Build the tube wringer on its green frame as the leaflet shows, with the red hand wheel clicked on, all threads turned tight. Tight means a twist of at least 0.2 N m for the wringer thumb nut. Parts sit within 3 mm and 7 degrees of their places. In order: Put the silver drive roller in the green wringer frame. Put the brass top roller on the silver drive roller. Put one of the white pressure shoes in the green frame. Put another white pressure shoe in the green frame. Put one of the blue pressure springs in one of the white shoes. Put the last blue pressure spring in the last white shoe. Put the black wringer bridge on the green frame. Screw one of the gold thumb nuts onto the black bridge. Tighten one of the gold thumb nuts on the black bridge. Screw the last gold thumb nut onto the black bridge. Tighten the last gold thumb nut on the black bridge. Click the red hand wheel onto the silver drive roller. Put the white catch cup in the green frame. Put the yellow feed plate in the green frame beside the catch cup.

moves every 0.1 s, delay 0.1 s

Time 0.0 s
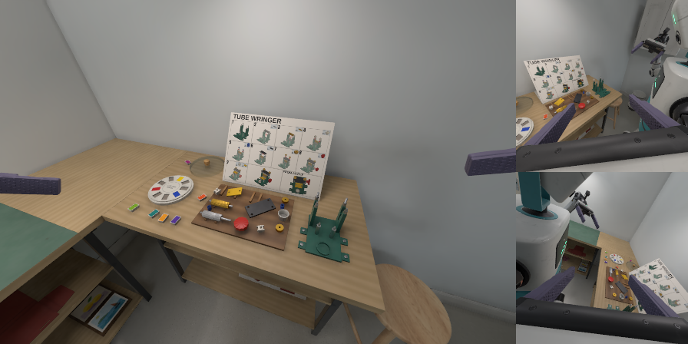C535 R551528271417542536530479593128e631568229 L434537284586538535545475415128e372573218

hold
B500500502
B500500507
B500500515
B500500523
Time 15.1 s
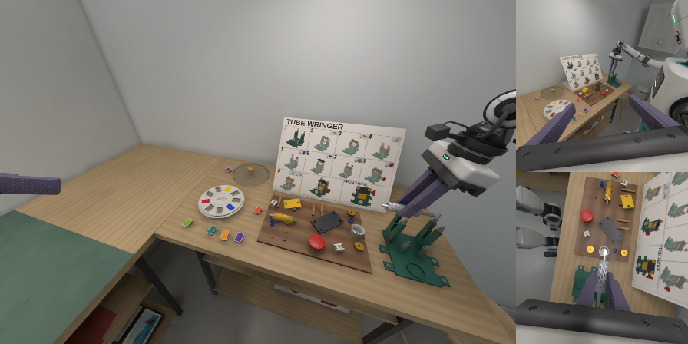C535 R601585326480598506530500595023e628547254 L434537284586538535545475415128e372574218

R537501498
R523506499
R510507500
R503504500
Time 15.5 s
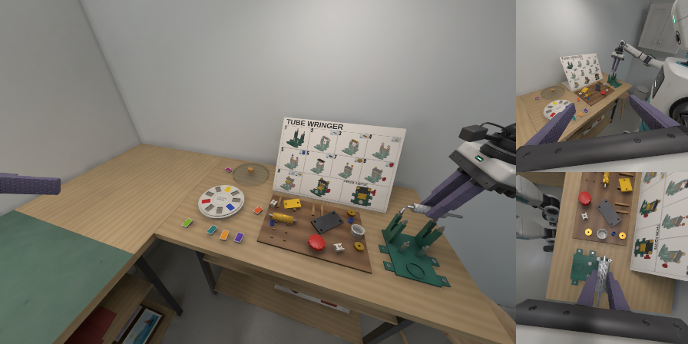C535 R612587326481598506530500595023e630547251 L434537284586538535545475415128e372574218

R500502500
hold
R500501500
hold
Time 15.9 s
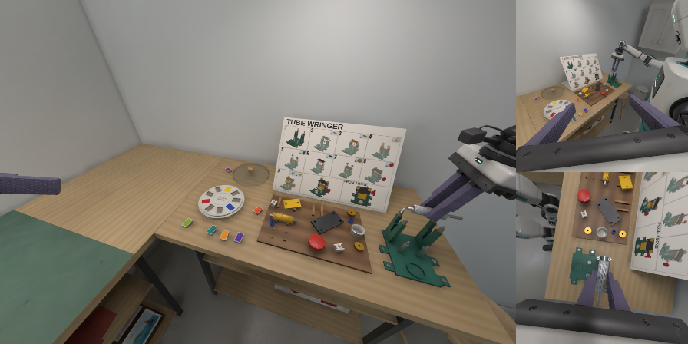C535 R613587326481598506530500595023e630547251 L434537284586538535545475415128e372574218

hold
hold
R500506500
R500512500500499500500
R500517500
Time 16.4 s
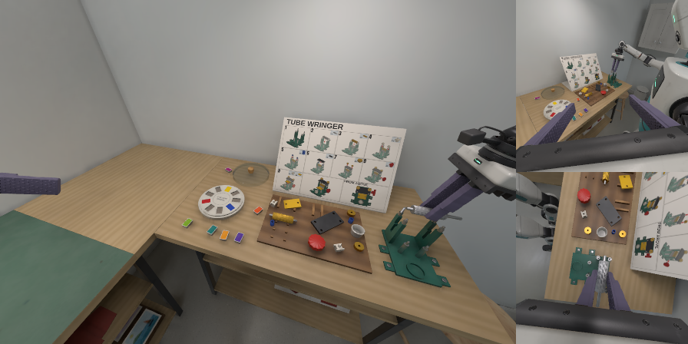C535 R613590326481598506530500595023e630548251 L434537284586538535545475415128e372574218

R500519500
R500521500
R500521500
R500519500
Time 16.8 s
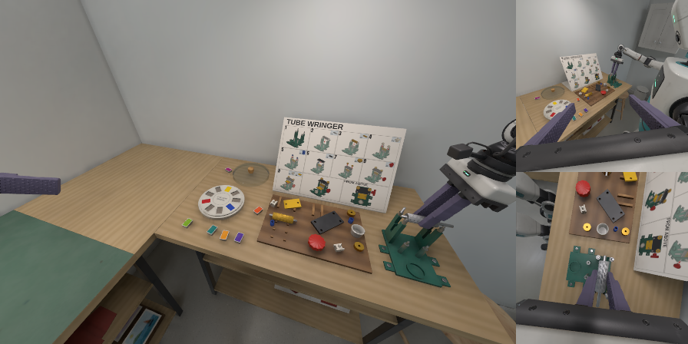C535 R613598326481598506529500596023e630551249 L434537284586538535545475415128e372573218

R500516500
R500513500
R500511500
R500512500
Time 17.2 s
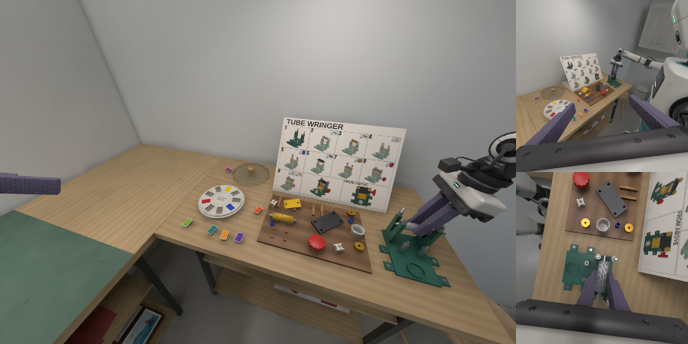C535 R613605326481598506529500596023e630553248 L434537284586538535545475415128e372573218

R500515500
R500515500
R499511500
R499506500
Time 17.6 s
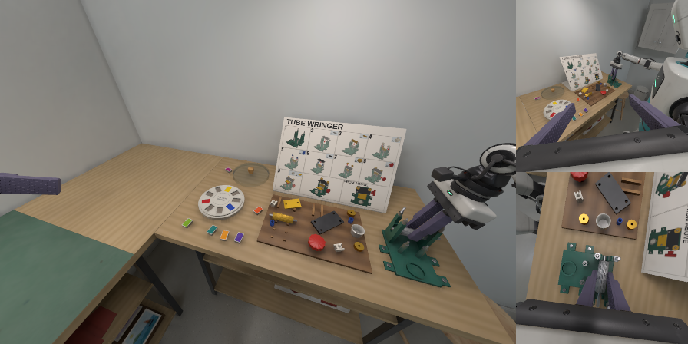C535 R613611326481598506529500596023e630555247 L434537284586538535545475415128e372574218

hold
hold
R500500500500500500510
hold
hold
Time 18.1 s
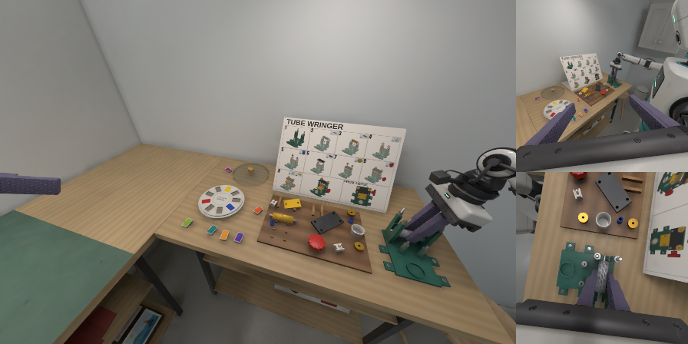C535 R613612326481598506529500596027e630555247 L434537284586538535545475415128e372574218

hold
R500496500
R500487500
R500474500
